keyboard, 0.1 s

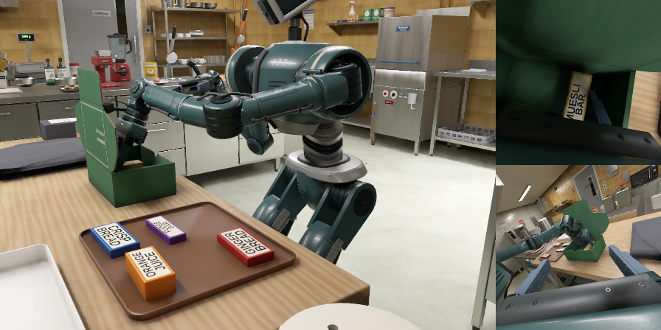R -214 156 1411, -34 7 -94, -92 20 35, 110. L -356 313 1071, -38 89 -26, -56 0 83, 36. Base. Camera 372, 0 28 96, 100 1 0

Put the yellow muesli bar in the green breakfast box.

L> f1 x2
